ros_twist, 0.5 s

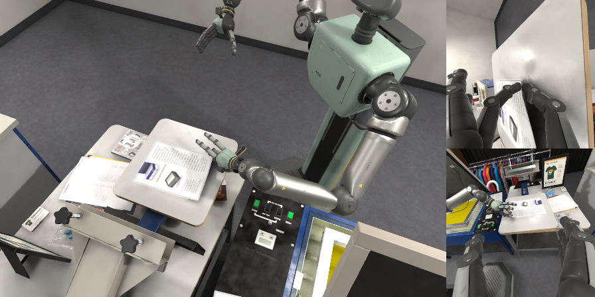R 444 -335 1184, 58 68 -45, 72 -69 -10, 126, tips 0 -75 145, 23 74 147, 0 74 147, -23 74 147. L 599 -16 931, 27 -79 -54, -27 48 -84, 0, tips 0 11 146, 23 -91 138, 0 -5 149, -23 -91 138. Camera 849 617 1926, -25 -53 -81, -92 40 2

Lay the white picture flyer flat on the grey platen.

right_twist: {linear: {x: 0.000, y: 0.000, z: 0.000}, angular: {x: 0.00, y: 0.00, z: 0.00}}
right_gripper: {position: 0.126}
right_thumb: {thumb_x: 0.000, thumb_y: 0.000, thumb_z: 0.000}
right_index: {index_x: 0.000, index_y: 0.000, index_z: 0.000}
right_middle: {middle_x: 0.000, middle_y: 0.000, middle_z: 0.000}
right_ring: {ring_x: 0.000, ring_y: 0.000, ring_z: 0.000}
left_twist: {linear: {x: -0.044, y: -0.017, z: 0.012}, angular: {x: 0.00, y: 0.00, z: 0.00}}
left_gripper: {position: 0.025}
left_thumb: {thumb_x: 0.000, thumb_y: 0.040, thumb_z: 0.002}
left_index: {index_x: 0.000, index_y: -0.020, index_z: -0.015}
left_middle: {middle_x: 0.000, middle_y: -0.052, middle_z: 0.002}
left_ring: {ring_x: 0.000, ring_y: -0.020, ring_z: -0.015}
